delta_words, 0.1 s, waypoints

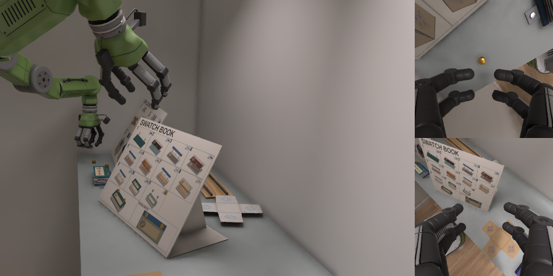R -125 96 778, 28 79 54, 89 0 -46, 63, tips 18 -40 147, 18 40 147, -18 40 147, -18 -40 147. L -466 429 1584, 0 100 -1, -29 -1 -96, 27, tips 19 21 131, 18 -21 131, -18 -22 130, -18 21 131. Base. Camera 496, 1 22 97, 100 -6 0

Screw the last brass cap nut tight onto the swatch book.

R right 0 tipaway 0 open 1t500500500i500501500m500500500r500501500 L left 2 down 21 away 4 ccw 11 open 1t500501500i500499500m500501500r500500500 B500500500
